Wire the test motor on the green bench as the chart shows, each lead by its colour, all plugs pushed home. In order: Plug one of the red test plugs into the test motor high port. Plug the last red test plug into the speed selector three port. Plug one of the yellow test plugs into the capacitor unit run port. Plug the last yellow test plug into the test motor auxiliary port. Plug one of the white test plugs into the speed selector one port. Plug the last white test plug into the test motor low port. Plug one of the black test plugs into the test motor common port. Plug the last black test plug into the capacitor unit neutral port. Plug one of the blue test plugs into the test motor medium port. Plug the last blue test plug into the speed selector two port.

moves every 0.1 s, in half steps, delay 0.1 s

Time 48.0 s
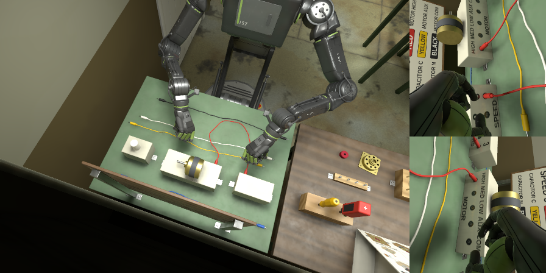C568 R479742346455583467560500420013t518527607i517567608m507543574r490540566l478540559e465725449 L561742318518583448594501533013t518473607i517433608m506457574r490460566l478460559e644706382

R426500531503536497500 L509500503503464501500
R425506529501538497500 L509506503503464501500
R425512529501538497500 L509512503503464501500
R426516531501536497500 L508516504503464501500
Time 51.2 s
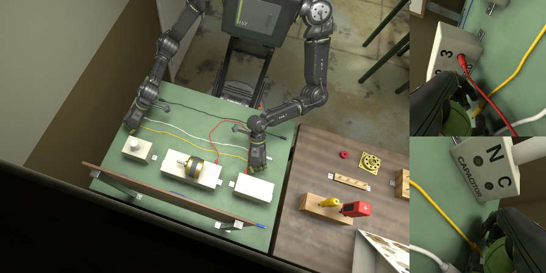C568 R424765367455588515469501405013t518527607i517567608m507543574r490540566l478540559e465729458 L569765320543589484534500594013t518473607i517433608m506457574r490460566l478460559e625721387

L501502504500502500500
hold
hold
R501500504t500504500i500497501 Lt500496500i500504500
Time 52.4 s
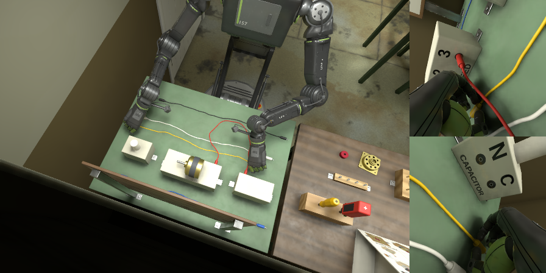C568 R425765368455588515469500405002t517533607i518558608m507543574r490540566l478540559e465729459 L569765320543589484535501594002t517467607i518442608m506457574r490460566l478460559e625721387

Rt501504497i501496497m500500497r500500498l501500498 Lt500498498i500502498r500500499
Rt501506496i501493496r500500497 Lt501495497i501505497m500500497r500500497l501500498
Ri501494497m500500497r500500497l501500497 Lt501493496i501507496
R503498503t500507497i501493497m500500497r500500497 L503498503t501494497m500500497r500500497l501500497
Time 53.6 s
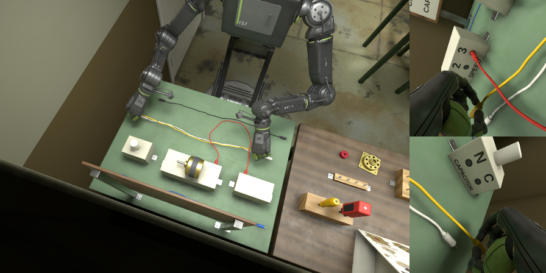C568 R430750381454588513473500404001t518534606i519557608m507544564r491541558l479541552e459728473 L572750334542589481538501592001t518466606i519443607m506456565r491459558l479459553e635718387

R526422572502482499500t500506497i501493496m500501499 L510424575502518499500t500493497e527484498
R526422572502480499500t500507497r499501499 L507422573500518500500t500492496i501507496
R526422573502480499500r500501499 L508422575500518500500r500499499
R527424569500480500500 L505426572502522499500i501508496
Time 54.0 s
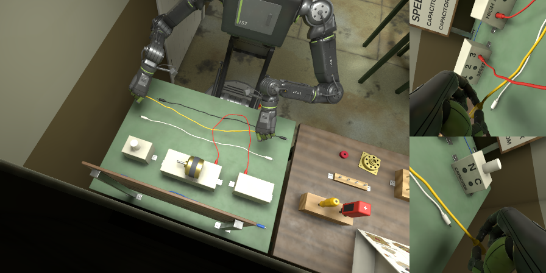C568 R435734396453588507486500401002t518534606i518557608m507545563r490542557l478542551e453722487 L574734349539589476550501586001t517466606i519443608m506455563r490458557l478458551e640715387

R524438553500474500500r500501499 L489438563501526497500
R521454533502466499500 L468454549501532497500
R513482502502462499500 L442482523499536498500
R506506475500464500500 L428508499499536498500
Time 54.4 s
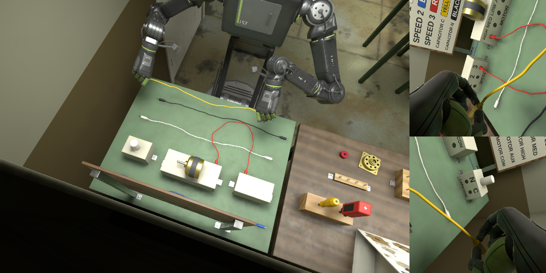C568 R440723406453588497508501400002t518534606i518557608m507545563r490543556l478542551e450717495 L569723361534588468568501574001t517466606i518443608m506455563r490457556l478458551e636713384

R501522460499464503500e499502492 L421524484500536500500i501507496
R501528453499462503500e499504485 L419530478500538500500i502508496
R503530451499462503500 L419532478498538501500
R501528451498462501500 L417530479498538501500
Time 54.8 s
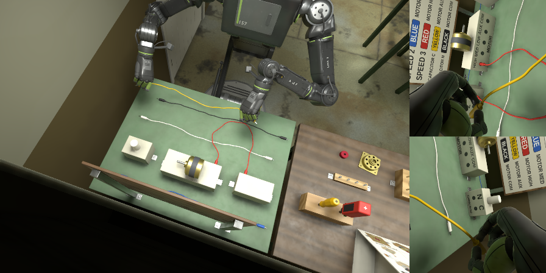C568 R440729396454588484535501406002t518534606i518557608m507545563r490543556l478542551e449717493 L551728358526588459585500553001t517466606i519443608m506455563r490457556l478458551e629714382

R501528453498462501500 L417530479498538501500
R501530453496462501500 L417530477499538503500
R503530453497462503500 L417532479499538503500e466494492
R503528453499462503500 L419530478497538503500e463490489
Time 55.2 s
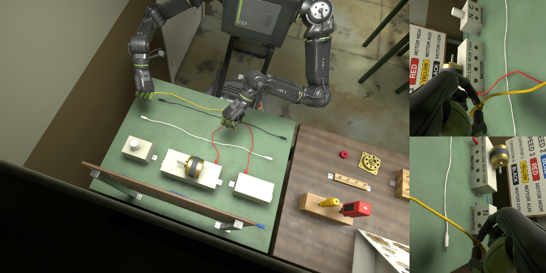C568 R440736385460587471560501420002t518534606i518557608m507545563r490543556l478542551e448716486 L533735353514587453596500528001t517466606i520443608m506455563r490457556l478458551e621714381

R501528451498462501500 L419530478497538503500
R501530451496462501500 L417530479497538503500
R501528453496464501500 L417530479497536503500
R502530455498464501500 L417530479499536503500
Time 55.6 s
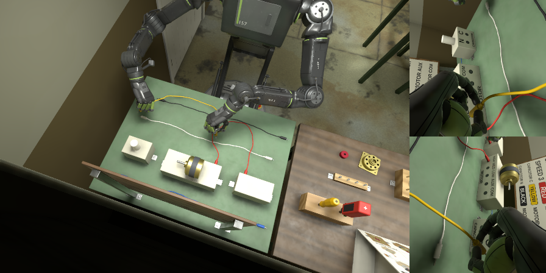C568 R441742375468586461578501437002t518534606i518557608m507545563r490543556l478542551e448717478 L516741349502586450600500504001t517466606i520443608m506455563r490457556l478458551e614712379

R501530453499462503500 L419530478499538503500
R501530451497462503500 L420530476497538503500
R499530452496470501500t500506497r500501500 L436532471497530503500t502492497i500508495
R496530455498480501500t500505498 L451532466499520503500
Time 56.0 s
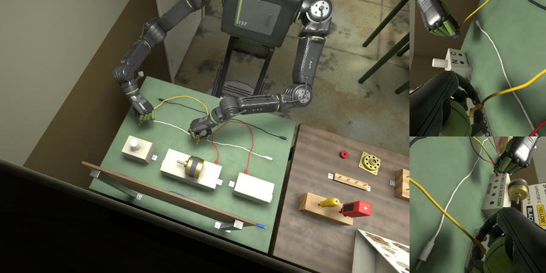C568 R441750363481585452593501464002t518534606i518557608m507545563r490543556l478542551e451716460 L496749344486586450597500474001t517466606i520443608m506455563r490457556l478458551e597708379

R496524463t500503499i501496498 L472526467
R496518474i501495497 L487520475
R496512482i501496498 L496512482t501493497i501507496m500499499
R498506488t500502499m500500501r500499501l500500501 L498506488t501496498i501504497
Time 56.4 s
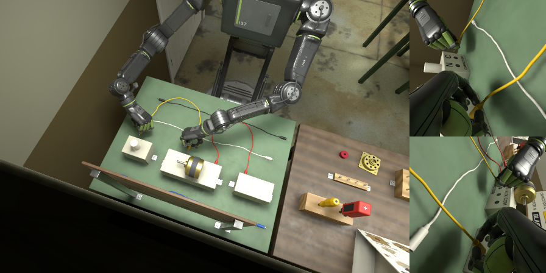C568 R439755355484585450595501470002t518534606i519557608m507545563r490543556l478542551e453714451 L490755337483585451595501469001t518466607i518443608m506455563r490457556l478458551e589706381

R501502496 L502502493m500500501
Rm500499502 Li501504498r500500501l500500501
Rr500500501 Lm500501502
Lr500500501
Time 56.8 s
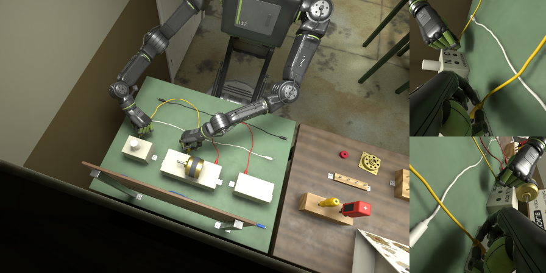C568 R438756354483585450595501469002t518534606i519557608m507545564r490542557l478542552e454714450 L489756336483585451595501469002t518466607i519443608m506455564r490458557l478458551e588706381

R503498501
hold
hold
hold
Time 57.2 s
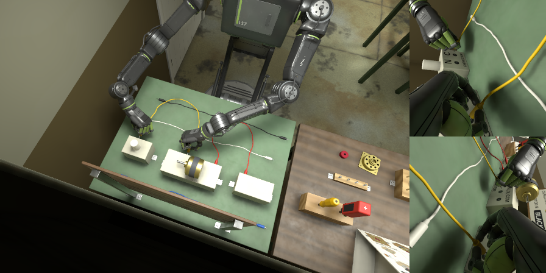C568 R438756354483585450595501469002t518534606i519557608m507544565r490542558l478542552e454714450 L489756336483585451595501469001t518466607i519443608m506456565r490458557l478458552e588706381

hold
R499498498502496499500 L504500499502504499500
R498500494504492499500 L503502495504508499500
R501500489 L497502492
R504502488 L493502492e478484503
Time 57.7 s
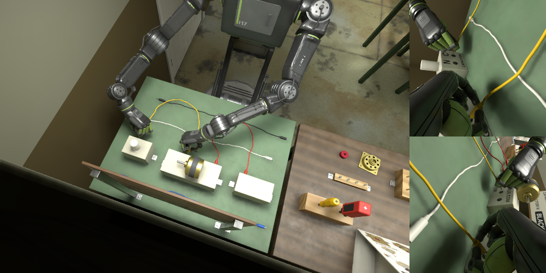C568 R438757352486586451596501473002t518534606i519557608m507544565r490542558l478542552e454712446 L489757335482586453594501465001t518466607i519443608m506456565r490458557l478458552e586705381

R503500491 L496500493e481482500
R502498493 L499498496e485486501
L501496497e490492501
hold
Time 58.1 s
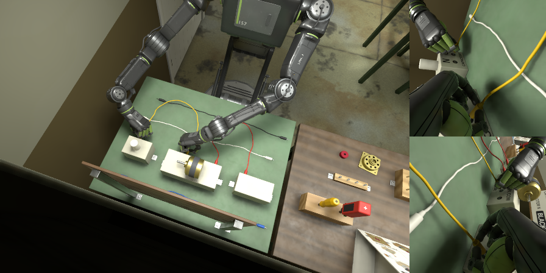C568 R438757350485586451596501473002t518534606i519557608m507544565r490542558l478542552e455710443 L488757333482586453594501465001t519466607i519443608m506456565r490458557l478458552e584703381

Li500504497r500500501l501501501
Li501505497r499500500l501500500
Rt500503499i501495497l501499501 L504498501500502500500t500493497i502507496
R502496499498496501500t500507497i501492495 L504498499498504501500t500487494i502513493
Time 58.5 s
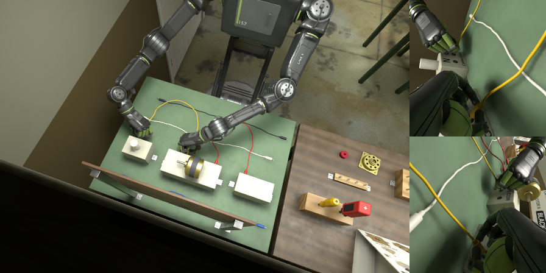C568 R438757350485586451596501473002t518534606i519557608m507544565r490542558l478541552e455710443 L488757333482586453594501465001t519466607i519443607m506456565r490458558l479459552e584702381

R502496499494492502500t501510496i502490494 L504496499495506504500t501480488i503518487
R501494497489492504500t501511495i502489493m500501499r500500499l500501499 L503494497489506506500t502477486i503520485m500500499r500500499e508496493
R501492497487494504500t501513494i503487492m500501498 L501494496487506506500r500499499l500500499
R501490496485496505500t500511495i502489493r500501498 L502490493485506507500
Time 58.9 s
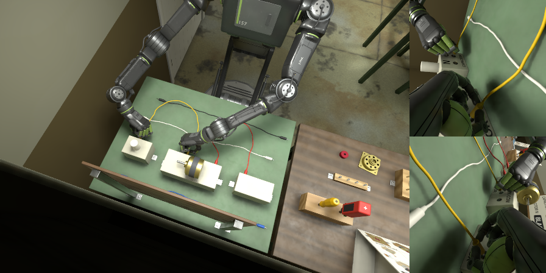C568 R438757350487582445598501478002t519534607i519556607m507545564r490542557l478541552e455711444 L488757333477583449592501461001t519466607i519444608m506456564r489458557l478458552e586702380

R498488494485496505500t500513493i503487492l500500499 L506490492485504507500m500499499r500499499
Rt500516491i504485490 Lt501477485
Rt500518490i504483489 L504494494496500501500
R501494497497500499500t500520488i504482487
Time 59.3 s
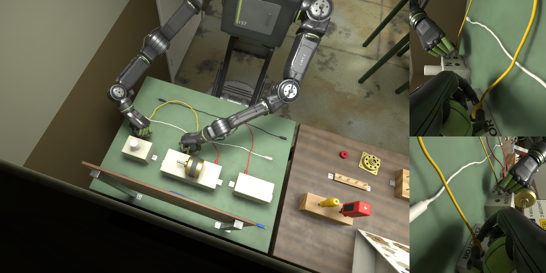C568 R437756349486579440598502480002t520534607i519557607m507545563r490543556l478541551e455712445 L487757332474579444591501459001t520465607i519444608m506455563r490457556l478458551e588704380

Rt501522486i505480485
hold
R504494499t500522486 L504492494
R503494495500498500500 L505492490
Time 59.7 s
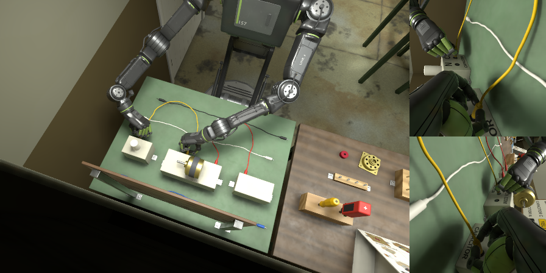C568 R437756349487578439598501480002t520534607i519557607m507545563r490543556l478541551e455712445 L487757332474579444591501458001t520465607i519444608m506455563r490457556l478458551e588704380

R503496491500496500500 L505490484
R502494487498494501500 L503490478
R501494483499494503500 L504492475498500501500
R498494482499494503500 L504496473
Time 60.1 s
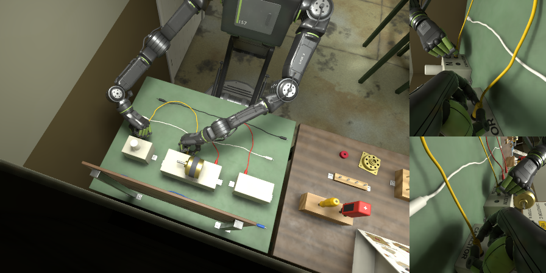C568 R437756348489578439599501484002t521534607i519556607m507545563r490543556l478541551e456709441 L487756331473579444591501458001t522465607i519443608m506455563r490457556l478458551e585703381

R497492480498494501500 L505496471e481486500
L504496473t497479486i505522484e485486499
R502492487 Le493492498
Lt498478485i505521485
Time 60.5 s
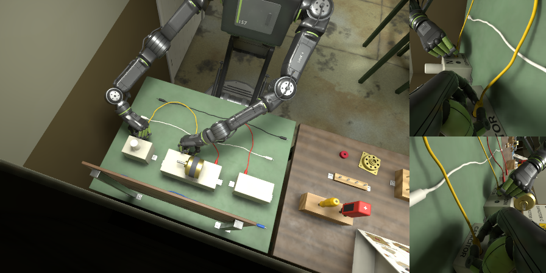C568 R437756347491578438599501486001t522534607i519556607m507545563r490543556l478541551e457706437 L487756329473579445590501457000t523464606i519443608m506455563r490457556l478458551e583702381

hold
R501492489t498517490i503485490 L507496483t498483490i503517490
R503494495t499506497i501494497 L504494492t499494497i501506497
R503496503t500499500i500501500 L501494504t500501500i500499500e508490493
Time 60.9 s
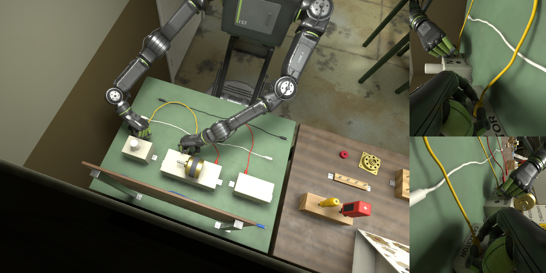C568 R437756346490578438599501486002t522534607i519556607m507545563r490543556l478541551e456707438 L487756329473578444591501458001t523464606i519443608m506455563r490457556l478458551e584702380

R504494505t500496501i499503500 L502490506t500503500i499497500
R504486507t499495501i499505500 L503484508t500505500i499495500
R508470516t497492501i499509501m500499505r500498503l500499504 L506470517t497509500i499490500m500501505r500502503l501502502
R509456528500502500500t496495500m500500506l500499503 L511454528t496506500i499493500m500500506r500501503l501502505
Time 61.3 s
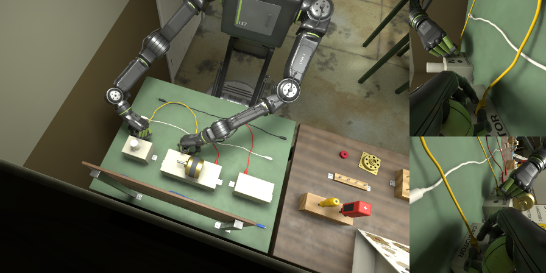C568 R437753347491578438599501486010t521528608i518562607m507545564r490543557l478541552e455709442 L487753330474578444591501458009t522470606i518437608m506455564r490457557l478459551e588699378

R516448547502508499500t496498499m500500506r500498507l501498506 L529444543500494500500t496503500m500500506r500502506l501502505
R519446559502514499500t498501499m499500505r500500504l501500503 L546448550502486499500t497500500m500500505l500500502
R516462547502522499500m499499505r500500503l500500503 L559464533504476499500m500501505r500500502l500500502
R507480527504532499500r500500502l500500502 L564482510504470499500r500500502
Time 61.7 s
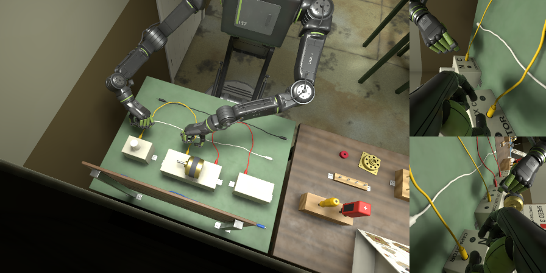C568 R440745357486579440598501478014t518526607i518566608m506544571r490541562l479540557e452714454 L493744338477578442593501464014t518473606i517433608m506455571r490459562l478461556e598696373

R503492516504536499500l500499503 L568494494504466501500r500500502
R502494512503536497500r500500502l500500501 L568496490506464500500r500500502l501500502
R501494515503536497500l501500501 L567496493506464498500m500500501r500500502
R501494515504538499500r500499502 L567496493504464499500l500500502
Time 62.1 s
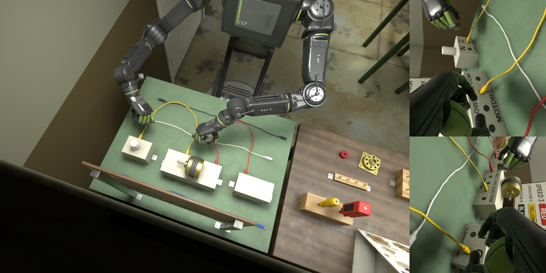C568 R440743361470581449587501451014t518527607i518567608m506544574r490541565l478539559e450718466 L510742337494581442600501492013t518473606i517433608m506456574r490459565l479461558e612699373

R501494515502538499500 L567496493504464499500r500501501l500500501
R501494515501536497500 L569496492504464499500
R501494515503536497500 L567494493504466501500
R500494513503538497500 L567496493504466501500
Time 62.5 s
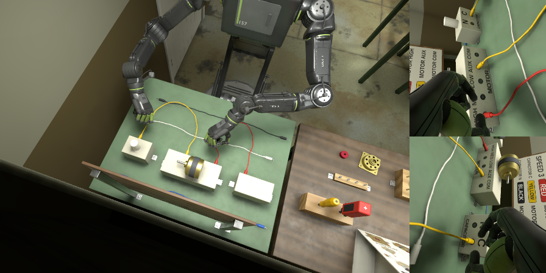C568 R439743364459582461570501429014t518527607i518567608m506544574r490540566l479539560e451720471 L525742335509583445598501518013t518473606i517433608m506456574r490460566l478461559e620702374

R502496512503538497500 L566496491503464501500
R503496514503536497500 L567500493503464501500
R501500515501536497500 L567502493504466501500
R501506515501538497500 L567506493504466501500
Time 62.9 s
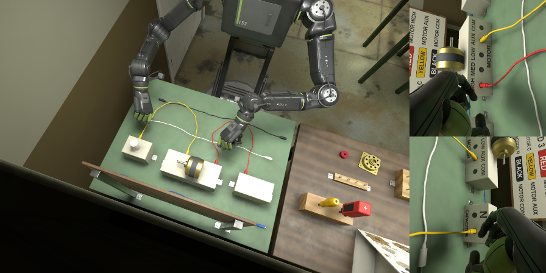C568 R438742367453584473551501414014t518527607i518567608m506544574r490540566l479539560e453722471 L537742333520584450592502540013t518473606i517433608m506456574r490460566l478461559e625704375

R501510515501538497500 L568512490503464501500
R501514515501536497500 L569516492503464501500e526506508
R501518515501536496500 L569518492503464501500
R501518515501538496500 L567518493503466501500
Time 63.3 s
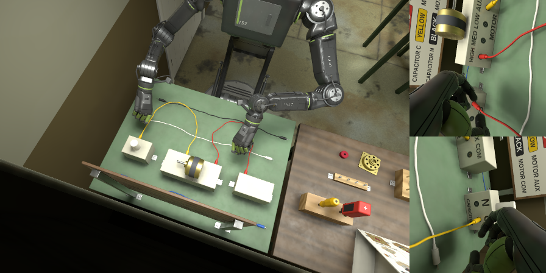C568 R438746371449585489522500402014t518527607i518567608m506544574r490540566l479539560e459728471 L554746331532586461576501565013t518473606i517433608m506456574r490460566l478461559e633706378

R499518515501538497500 L565520493503466501500
R501518515501536497500 L567518493503464501500
R501518515501536496500 L567520493503464503500
R501518515501536496500 L567518493503466503500
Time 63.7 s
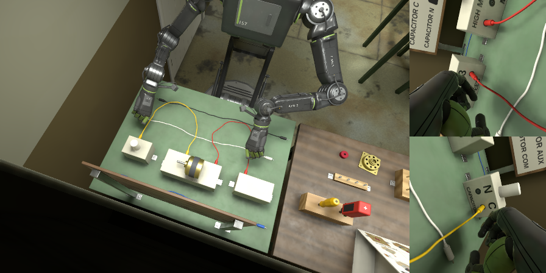C568 R437750374451587503494500400014t518527607i518567608m506544574r490540566l479539560e465732468 L568750329539588472557501582013t518473606i517433608m506456574r490460566l478461559e638708381

R500516513501534497500 L561518494503470501500
R499514511499528498500 L553514495501474502500
R499510509499522498500 L541510497501478502500e512498504
R499506509500516500500 L527506498501484502500
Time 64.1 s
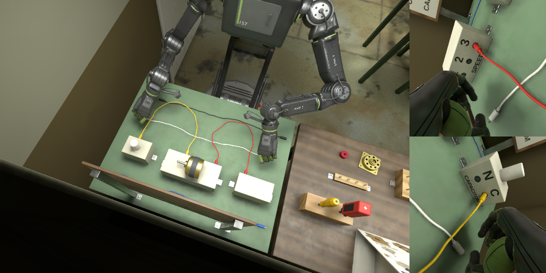C568 R437753376454588512475500403014t518527607i518567608m506544574r490540566l479539560e469734466 L579754328542589481541500591013t518473606i517433608m506456574r490460566l478461559e641709383

R499502504 L515502499
R501500502500502500500
hold
hold
hold
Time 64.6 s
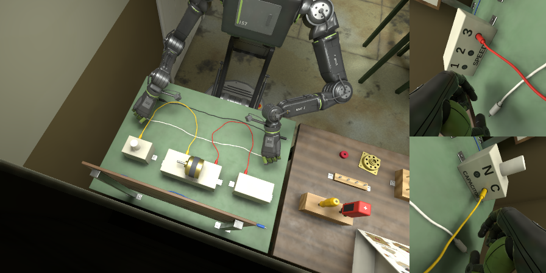C568 R437754377455588515470500405014t518527607i518567608m506544574r490540566l479539560e470735465 L581755328543589483536500593013t518473606i517433608m506456574r490460566l478461559e643709384

hold
L498498501
hold
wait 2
R501516502 L501516504500498500500
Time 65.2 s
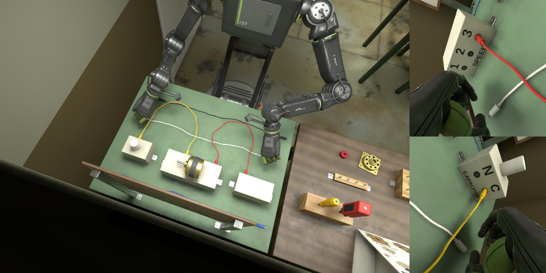C568 R437754377455588514470500405014t518527607i518567608m506544574r490540566l479539560e470735465 L581755327543589483536500593013t518473606i517433608m506456574r490460566l478461559e642709383

R501534502500502500500 L499534504500496500500
R503544501 L499544504499494498500
R503542501 L499540503
R501532504 L499530503
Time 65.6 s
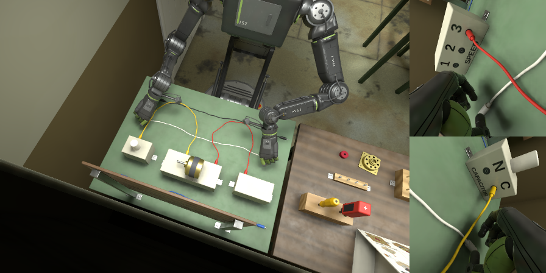C568 R437763377455588515469500405014t518527607i518567608m506544574r490540566l479539560e472737467 L581763328544589485533500594013t518473606i517433608m506456574r490460566l478461559e640713385

R501518502 L501518502
R501506502
hold
hold
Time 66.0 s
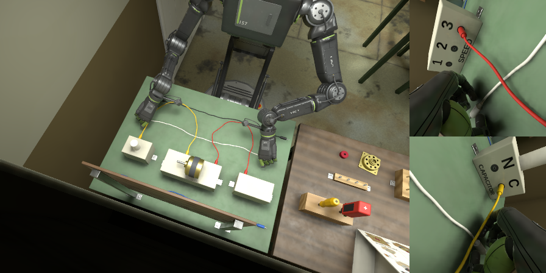C568 R437765377455588515469500405013t517527606i518567607m506544574r490540566l479539560e473737467 L581765328544589484533500594013t518473606i517433608m506456574r490460566l478461559e640714385

Rt500505500i500495501 Lt500495500i501505500
R501500502
hold
Rt500502500i501495500 Li500504501
Ri501494500 Lt500499500i500504501
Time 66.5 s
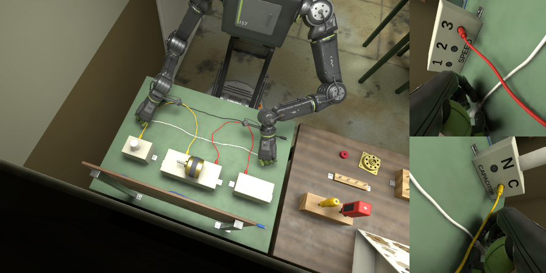C568 R437765376455588514469500405007t518532607i518563608m506544574r490540566l479539560e473737467 L581765328544589484533500594006t518468606i518437607m506456574r490460566l478461559e640714385

Rt500502500 L501500504t500498500i500505500
Rt500503500i500495500 Lt500497500i501505500
Rt500503500i500495500 Lt500497500i501505500
Rt500500499i500498499 Lt500501500i500501500
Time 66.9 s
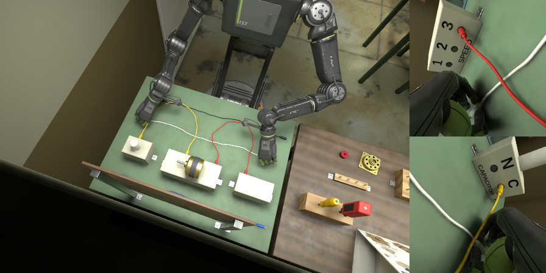C568 R437765376455588514469500405002t517534607i518558608m506544574r490540566l479539560e473737467 L580765328544589484533500594002t517466607i518442608m506456574r490460566l478461559e640714385

Rt501503497i501496497m500500498r500501498l500500498 Lt500498498i500503498m500500498r500500499l500500499
Rt501506496i501494496m500500497r500500497 Lt501494496i501505496m500500497r500500497l501500497
Rm500500497l500500497 Lt501493496i501506497m500500497
Rt500507497i501492497m500500497r500500497 Lt501493497i501507497m500500497r500500497l501499497
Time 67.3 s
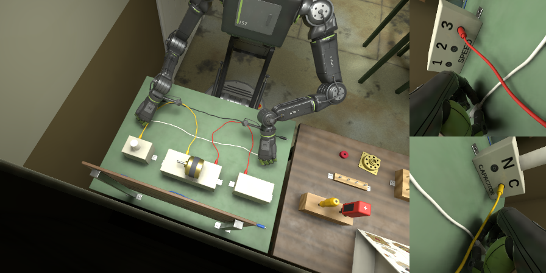C568 R437765377455588515469500405002t518534606i519557607m506544571r491540564l479539558e473737467 L581765328544589484533500594001t518466606i519443607m507456572r490460564l479461557e640714385

Rm500500497r500500497l501500498 Lm500500497r500500497
Rm500500497r500500497l501501498 Lm500500497l500500498
Rm500500497r500500497l500501498 Lt501493497m500500497r500500497l500500498
hold
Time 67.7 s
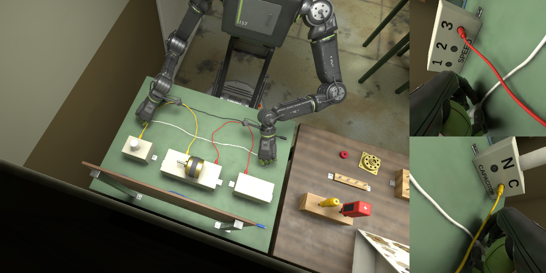C568 R437765377455588515469500405001t518534606i518557608m506544567r491540561l479540555e473737467 L581765328544589484533500594001t518466606i518443607m507456568r490460561l479460555e640714385

Rm500500497r499500497l500500498 Lm500500497r500499497l500499498
hold
Rm500501498r500501498l500501498 Lm500500497r500499498l500499498
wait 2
R504490511m500501499r499501499l500501499 L504490511m500499499r500499499l500499499
R507478521 L507478521
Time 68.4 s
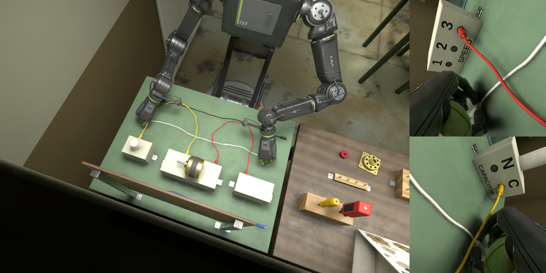C568 R437765377455588515469500405002t518534606i518557608m506545564r490541557l478541552e473737468 L581765328544589485533500594001t518466606i518443607m507456564r490459557l478459551e640714386

R513462532i501494496r500502499 L510462530t500494497i501506497r500498499
R517450539t500504498i501496497 L511450540t500496498i501504498
R521436546500496500500t500503498i501496498m500499501r500501500 L514436548500504500500t500497499i501503499r499499500l501501501e529476499
R525424551502490499500t500504498i501495498 L516426554500510500500t500496498i501504498
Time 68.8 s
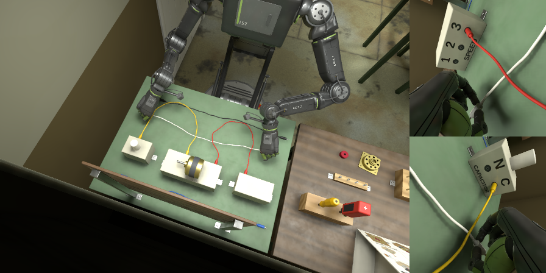C568 R440757384455588514469500405002t517534606i518557608m506546563r490543556l478542551e471737473 L583757335543589484534500594002t518466606i519443607m507455563r490457556l478458551e646711386

R530416553502484499500t500505498i501494497 L518416555500516500500t500495498
R534410552500480500500t501506497m500500499 L521410556502520499500t501494497i501506497
R536408551500476500500i502493496 L523406556502522499500l500499500
R537408549502476499500t501507496e475484506 L522408554502524499500t501493496i501507496
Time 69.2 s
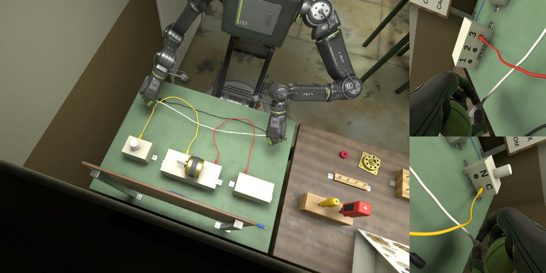C568 R446739395454588508481500402002t518534606i519557608m506545563r490543556l478542551e466734479 L586739347541589479545501589002t518466606i519443608m507455563r489457556l478459551e655703387

R542416539502472499500 L518416547500528500500
R549430522502466499500t500508496i500491495 L515430533499532498500t500492496i501508496
R553460493503464501500 L506460506499536498500t500492497
R553492463503462501500 L498492482502538499500
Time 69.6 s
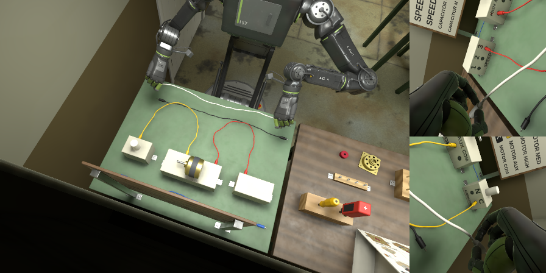C568 R454725401453588500500500400001t518534606i519557608m506545563r490543556l478542551e462731479 L590724355537588471561501579001t518466606i518443607m507455563r489457556l478458551e662696389

R553516444503460501500t501507497i502492496 L492516465500538500500
R554526434503460501500t501506497i502493496 L489528455498538501500
R555532431501462502500t501507497i502492496 L489532453497538499500
R553532432501462502500i501492495 L489532453497540499500
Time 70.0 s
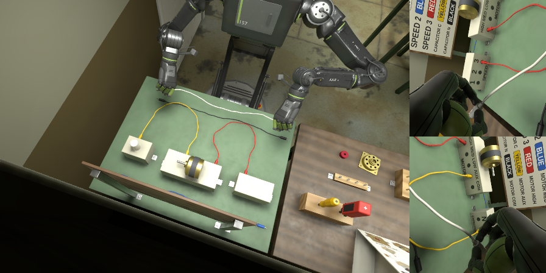C568 R467727388453587487532504405001t518534606i519556608m506545563r490543556l478542551e463731470 L588727347527588460583500556001t518465606i518443608m507455563r489457556l478458551e670692394

R554532434498460501500t501508497e518506465 L487532454498540501500
R554530434498460501500e519506462 L489532453498538501500e504492499
R554532434499460503500e518502460 L489532455498538501500
R553532432499460503500t501508496 L489532453498540501500
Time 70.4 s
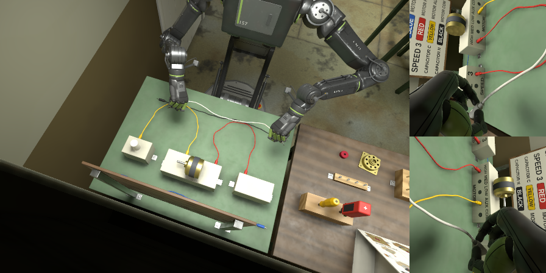C568 R479734373457587475558505418001t518534607i519556608m506545563r490543556l478542551e466732462 L584734336515587453595500531001t518465606i518443608m507455563r489457556l478458551e670691393

R554532434498460501500 L487532454498540501500
R554530434498462501500 L487530454496538501500
R554530434499462503500 L487530456496538501500
R553532432499460503500 L489530455496538501500
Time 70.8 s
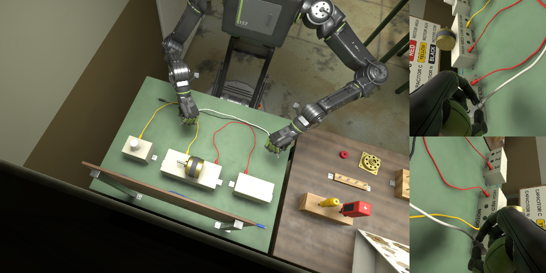C568 R489741360463586465576506436002t518534606i519556608m506545563r490543556l478542551e469730455 L582741327503586450600500506001t518465606i518443608m507455563r489457556l478458551e667691391

R551532432498460501500 L489530455496540501500
R550532435496462501500 L487530456498538501500
R538532437496468501500 L485532454498530501500
R521534442498478501500 L484532457496522501500t501494497i502507496
